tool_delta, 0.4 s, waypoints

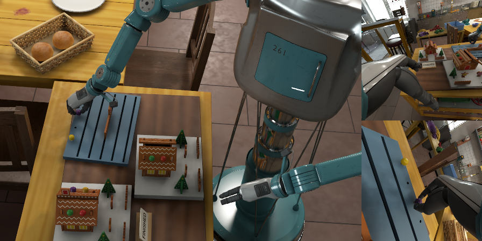R -249 1573 1446, -8 95 29, -94 2 -34, 5, tips 15 33 124, 15 62 125, 7 43 73. L 286 1382 985, -20 87 46, 92 1 39, 96, tips 15 12 123, 21 -106 124, 4 -106 125. Base. Camera 1624, 6 74 67, 100 -8 0

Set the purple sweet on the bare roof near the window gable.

R500500498500500500495t500510497i501492498m500500496 L500500500 B500500500
